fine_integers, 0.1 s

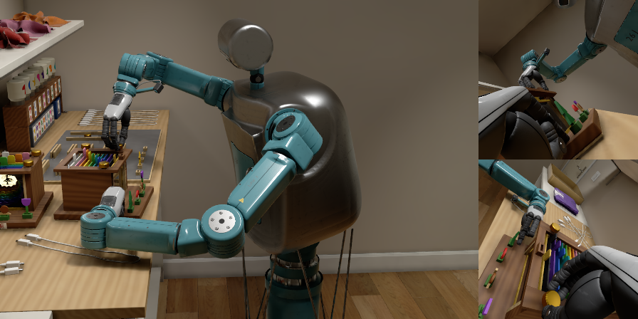R 484 -126 153, 0 -1 -100, 70 72 0, 17, tips 14 32 124, 24 64 125, 6 63 125. L 511 66 29, -24 -73 -64, 20 60 -77, 0, tips 21 -44 81, 17 -50 125, 6 -44 75. Base. Camera 705 1598 638, -30 -91 -30, -95 31 1
48419,-12644,15328,11801,29073,-107,1674,1431,3180,12362,2407,6379,12498,583,6329,12483,51147,6594,2851,-4283,-26916,12703,0,2090,-4434,8062,1676,-5045,12522,614,-4352,7462,0,0,0

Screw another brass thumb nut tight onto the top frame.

48458,-12497,15316,18264,25646,-73,167,1698,4697,11879,2286,5665,12300,553,5574,12193,51131,6613,2582,-4273,-26933,12643,0,2137,-4411,8060,1662,-5127,12445,609,-4364,7462,4,6,3
